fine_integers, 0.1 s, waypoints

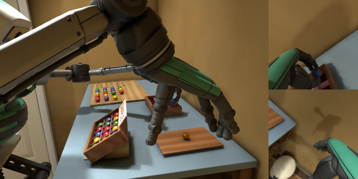R 520 -377 216, 0 0 -100, 100 0 0, 96, tips 15 -12 123, 21 106 124, 4 106 125, -13 107 122, -28 104 102. L 739 152 73, 23 -2 -97, -97 9 -23, 22, tips 15 -27 125, 24 -63 126, 7 -65 126, -10 -41 62, -22 -40 56. Base. Camera 379 -637 377, 21 94 -28, 97 -23 -5
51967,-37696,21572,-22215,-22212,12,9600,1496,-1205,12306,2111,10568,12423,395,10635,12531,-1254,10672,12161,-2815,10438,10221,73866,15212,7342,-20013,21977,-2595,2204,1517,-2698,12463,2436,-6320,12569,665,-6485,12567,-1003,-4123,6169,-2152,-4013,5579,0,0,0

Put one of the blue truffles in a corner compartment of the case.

51920,-37653,21614,-22218,-22219,9,9600,1492,-1200,12307,2113,10562,12425,393,10631,12533,-1256,10666,12164,-2815,10434,10224,73820,15284,7342,-19994,21983,-2595,735,1604,-3320,12298,2380,-6099,12502,663,-6255,12482,-1013,-4113,6123,-2097,-4016,5550,10,-12,0
